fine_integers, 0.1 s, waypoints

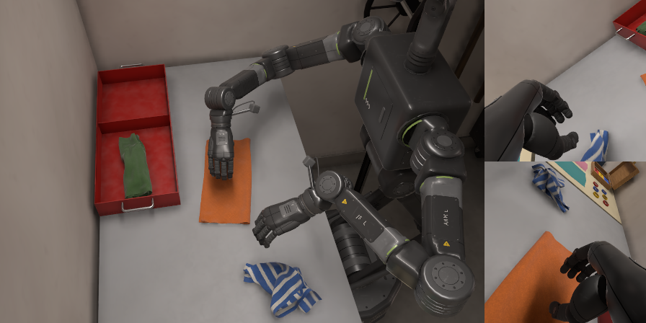R 473 -48 82, 1 5 -100, 12 99 5, 44, tips 15 17 125, 21 76 125, 4 76 125, -12 77 121, -28 79 109. L 408 254 193, 21 1 -98, -97 -9 -21, 21, tips 15 -28 124, 21 -64 125, 4 -65 125, -12 -65 122, -28 -67 109. Base. Camera 572 825 1234, -10 -61 -79, -99 16 0
47305,-4811,8224,1924,31328,863,4447,1466,1697,12473,2108,7638,12521,443,7649,12543,-1236,7703,12149,-2789,7907,10893,40807,25439,19266,-21982,20145,-2185,2147,1548,-2835,12404,2087,-6446,12488,374,-6517,12513,-1247,-6498,12182,-2758,-6743,10928,0,0,0

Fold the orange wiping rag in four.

47377,-5611,5549,2032,31255,990,5402,1466,1197,12473,2108,8138,12521,443,8149,12543,-1236,8203,12149,-2739,8257,10893,40741,25484,19269,-21970,20209,-1950,2210,1545,-2845,12404,2090,-6441,12490,415,-6537,12492,-1245,-6510,12184,-2795,-6751,10956,7,-8,-3
